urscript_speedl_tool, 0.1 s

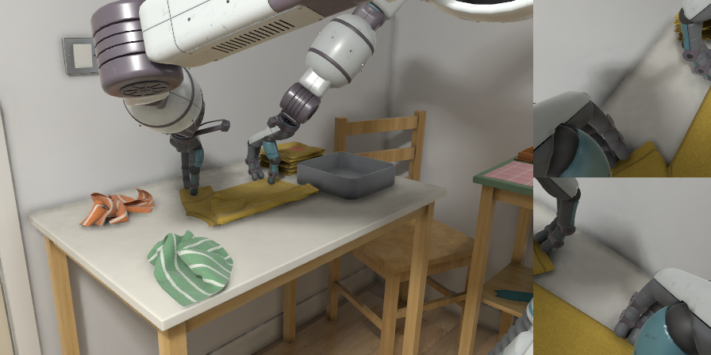R -8 418 1325, 0 100 0, -68 -1 74, 36, tips 21 29 153, 30 86 155, 6 86 154. L -198 418 1242, 0 100 1, 21 1 -98, 36, tips 21 -29 153, 30 -86 154, 6 -85 154. Camera 439, 0 30 95, 100 0 0

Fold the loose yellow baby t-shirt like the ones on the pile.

speedl(in_tool([-0.001, -0.001, 0.000, 0.00, 0.00, 0.00]), a=5) # right
rq_move(178) # right
set_thumb([0.000, 0.000, 0.000]) # right
set_index([0.000, 0.000, 0.000]) # right
set_middle([0.000, 0.000, 0.000]) # right
speedl(in_tool([0.001, 0.005, -0.011, 0.00, 0.00, 0.00]), a=5) # left
rq_move(178) # left
set_thumb([0.000, 0.000, 0.000]) # left
set_index([0.000, 0.000, 0.000]) # left
set_middle([0.000, 0.000, 0.000]) # left
